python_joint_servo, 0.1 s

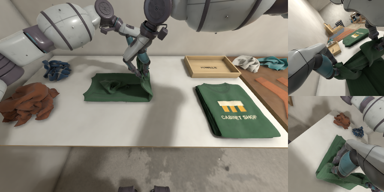R joints 141 35 -103 112 109 -58 -16, 614 20 184, 0 -21 -98, 3 98 -21, 3, tips 21 35 153, 30 58 153, 6 58 153. L joints 116 37 -78 84 122 -60 -51, 803 18 183, 0 -26 -96, -3 96 -26, 3, tips 20 -43 153, 28 -67 155, 5 -66 155. Torso joints 352. Base. Head 0 52. Camera 235 0 495, 62 0 -79, 0 -100 0
right.servo_j([2.464, 0.617, -1.804, 1.959, 1.908, -1.013, -0.285])
right.gripper.move(0.003)
right.move_thumb(0.021, 0.035, 0.153)
right.move_index(0.030, 0.058, 0.153)
right.move_middle(0.006, 0.058, 0.153)
left.servo_j([2.022, 0.653, -1.360, 1.460, 2.134, -1.054, -0.893])
left.gripper.move(0.003)
left.move_thumb(0.020, -0.043, 0.153)
left.move_index(0.028, -0.067, 0.155)
left.move_middle(0.005, -0.066, 0.155)
torso.move(0.352)
base.move(0.000, 0.000, 0.000)
head.move(0.000, 0.907)

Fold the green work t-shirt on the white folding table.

right.servo_j([2.484, 0.524, -1.813, 1.918, 1.910, -1.012, -0.234])
right.gripper.move(0.000)
right.move_thumb(0.025, 0.069, 0.141)
right.move_index(0.029, 0.038, 0.143)
right.move_middle(0.007, 0.049, 0.148)
left.servo_j([1.997, 0.699, -1.323, 1.453, 2.170, -1.090, -0.940])
left.gripper.move(0.000)
left.move_thumb(0.025, -0.079, 0.138)
left.move_index(0.029, -0.042, 0.143)
left.move_middle(0.007, -0.053, 0.148)
